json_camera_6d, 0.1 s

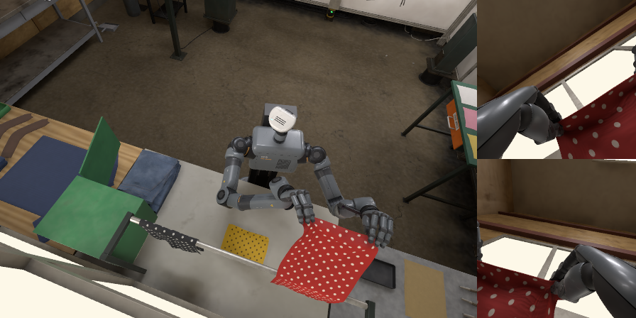R 222 187 740, 20 75 -63, 3 -65 -76, 0, tips 14 42 123, 24 49 124, 6 51 126, -13 48 121. L 407 246 716, -40 68 -61, -12 62 77, 0, tips 14 -39 124, 24 -49 125, 6 -49 125, -13 -48 121. Base. Camera 2290, 5 -51 -86
{"right": {"position": [0.222, 0.187, 0.740], "rotation": [0.980, -0.135, 0.149, 0.027, -0.647, -0.762], "gripper": 0.000, "thumb": [0.014, 0.042, 0.123], "index": [0.024, 0.049, 0.124], "middle": [0.006, 0.051, 0.126], "ring": [-0.013, 0.048, 0.121]}, "left": {"position": [0.407, 0.246, 0.716], "rotation": [-0.907, -0.386, 0.167, -0.121, 0.622, 0.774], "gripper": 0.000, "thumb": [0.014, -0.039, 0.124], "index": [0.024, -0.049, 0.125], "middle": [0.006, -0.049, 0.125], "ring": [-0.013, -0.048, 0.121]}, "base": [0.000, 0.000, 0.000]}

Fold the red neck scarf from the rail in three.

{"right": {"position": [0.220, 0.160, 0.706], "rotation": [0.982, -0.133, 0.135, 0.015, -0.658, -0.753], "gripper": 0.000, "thumb": [0.023, 0.081, 0.100], "index": [0.022, 0.025, 0.111], "middle": [0.006, 0.037, 0.117], "ring": [-0.012, 0.048, 0.121]}, "left": {"position": [0.406, 0.218, 0.682], "rotation": [-0.910, -0.380, 0.167, -0.122, 0.630, 0.767], "gripper": 0.000, "thumb": [0.023, -0.080, 0.101], "index": [0.022, -0.024, 0.111], "middle": [0.006, -0.035, 0.117], "ring": [-0.013, -0.047, 0.121]}, "base": [0.000, 0.000, 0.000]}
